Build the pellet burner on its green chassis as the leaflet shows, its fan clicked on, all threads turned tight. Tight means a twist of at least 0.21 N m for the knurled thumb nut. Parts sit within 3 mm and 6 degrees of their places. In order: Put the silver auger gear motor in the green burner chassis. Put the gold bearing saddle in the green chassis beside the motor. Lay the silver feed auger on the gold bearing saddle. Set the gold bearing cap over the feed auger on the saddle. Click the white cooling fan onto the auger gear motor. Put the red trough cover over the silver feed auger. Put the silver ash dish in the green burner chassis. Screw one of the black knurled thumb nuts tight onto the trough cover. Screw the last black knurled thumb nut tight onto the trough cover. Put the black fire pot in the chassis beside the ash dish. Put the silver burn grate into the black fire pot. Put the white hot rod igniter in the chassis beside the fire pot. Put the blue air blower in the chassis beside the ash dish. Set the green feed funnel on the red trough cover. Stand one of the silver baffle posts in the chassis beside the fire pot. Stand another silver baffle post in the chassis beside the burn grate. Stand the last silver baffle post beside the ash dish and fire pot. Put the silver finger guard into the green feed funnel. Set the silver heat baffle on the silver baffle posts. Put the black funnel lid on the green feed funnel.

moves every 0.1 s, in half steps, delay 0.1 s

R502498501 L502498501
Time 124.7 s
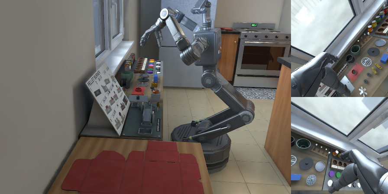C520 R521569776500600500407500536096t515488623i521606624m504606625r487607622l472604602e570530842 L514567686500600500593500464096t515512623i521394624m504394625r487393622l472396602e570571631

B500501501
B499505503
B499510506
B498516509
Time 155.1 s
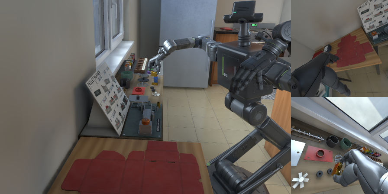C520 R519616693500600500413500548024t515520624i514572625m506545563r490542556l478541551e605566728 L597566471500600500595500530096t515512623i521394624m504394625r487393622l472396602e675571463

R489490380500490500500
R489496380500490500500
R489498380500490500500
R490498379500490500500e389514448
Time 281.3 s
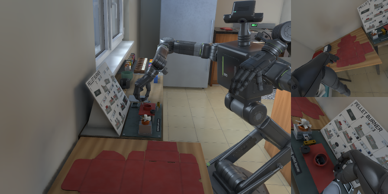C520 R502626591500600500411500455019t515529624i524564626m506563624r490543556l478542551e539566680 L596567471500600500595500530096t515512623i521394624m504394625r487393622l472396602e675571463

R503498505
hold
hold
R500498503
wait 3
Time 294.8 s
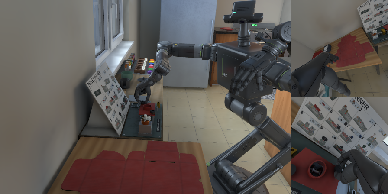C520 R502630591500600499401500511019t515529624i524563625m506563625r490541558l479540552e535570668 L597567471500600500595500530096t515512623i521394624m504394625r487393622l472396602e675571463

R500498503500540500500r500501499l500501499
R500498503500540500500r500501499l500501499
R500498503501540498500i499492497
R500498503501540498500m500491496r500501499
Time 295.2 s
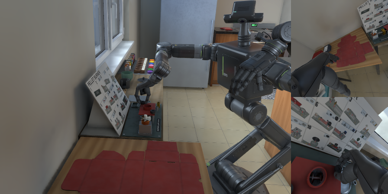C520 R502630591500600499409500541019t515529624i524563625m506563625r490542556l478542551e533571659 L596567471500600500595500530096t515512623i521394624m504394625r487393622l472396602e675571463

R500498503500540500500e496502465
R500498503500542500500e496492462
R500498503500542500500e497482463
R499498504500540500500e499478465
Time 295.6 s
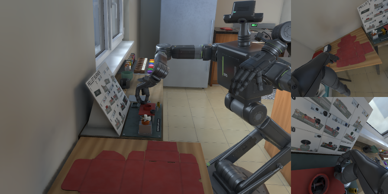C520 R502630591500600499422501562019t515529624i524563625m506563625r490543556l478542551e532571653 L596567471500600500595500530096t515512623i521394624m504394625r487393622l472396602e675571463

R499498504500540500500e499476465
R499498504500540500500t502521493m500490496e500478463
R499498504500542500500t503524491i498491497m500489495e501476464
R502498504500540500500t503527490i498489497m500488495e501480464
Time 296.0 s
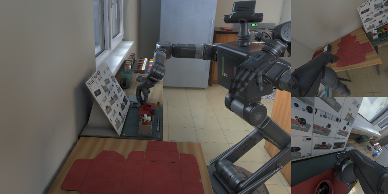C520 R502630591500600499445501583019t515529624i524563625m506563625r490543556l478542551e532566645 L596567470500600500595500530096t515512623i521394624m504394625r487393622l472396602e675571463

R502498504500540500500t503528489i498489496m500487494e502482467
R500498506501540498500e503482469
R499496504501538498500e505482470
R499496504500526500500
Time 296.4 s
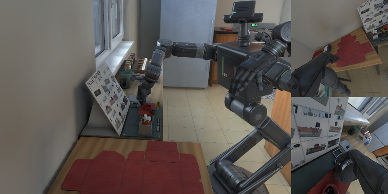C520 R502630591500600500470501595019t514529624i524562625m506563625r490543556l478542551e533563639 L596567470500600500595500530096t515512623i521394624m504394625r487393622l472396602e675571463

hold
hold
hold
R500498503500484500500t502515496i499495499m500493498e502482504
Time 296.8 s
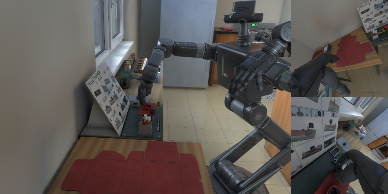C520 R502630591500600499478501598019t514529624i524562625m506563625r490543556l478542551e533562638 L596567471500600500595500530096t515512623i521394624m504394625r487393622l472396602e675571463

R500498503500468500500t500501500i500500501m500499500e504466508
R500496506500458500500t500499500i500501500m500501500
R499498504500454500500t499499499i500501499m500502499
R500500503500438500500t499499499i500502499m500502499
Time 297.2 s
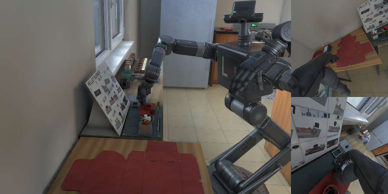C520 R502630592500600500459500591023t515526625i524563625m506564625r490543556l478542551e533557641 L596567471500600500595500530096t515512623i521394624m504394625r487393622l472396602e675571463

R503498500500418500500t499499500i500503500m500503500
R503498500499406502500t500493500i500509501m500509501r500500503l500499503
R503498500499404502500t500492500r500499503
R501498498497404500500t500495500i500506500m500506500r500498507l501498506
